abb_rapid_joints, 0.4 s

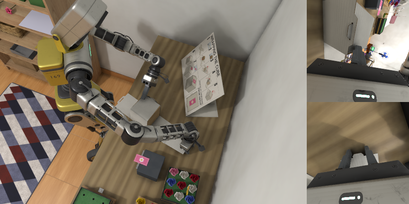R joints 77 53 -99 58 82 -63 60, 537 -480 17, 13 -16 -98, -77 -64 0, 40. L joints 49 -5 -54 73 90 -86 16, 341 -179 134, -52 -65 -56, -44 -36 82, 0. Torso joints 414. Base. Camera 205 -831 1290, 14 46 -88, 97 -22 4
T_ROB_R: MoveAbsJ [76.8,53.1,-98.5,57.7,82.2,-63.2,59.7], vmax, fine, tool0;
T_ROB_R: g_MoveTo 40.3;
T_ROB_L: MoveAbsJ [49.3,-5.0,-53.7,73.1,89.7,-85.8,16.3], vmax, fine, tool0;
T_ROB_L: g_MoveTo 0.0;
Set_torso [413.8];
Set_base [0.0,0.0,0.0];

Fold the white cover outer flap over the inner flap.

T_ROB_R: MoveAbsJ [77.5,53.8,-98.3,59.0,81.9,-64.1,60.1], vmax, fine, tool0;
T_ROB_R: g_MoveTo 22.2;
T_ROB_L: MoveAbsJ [49.2,-5.0,-53.9,72.9,89.3,-85.6,16.3], vmax, fine, tool0;
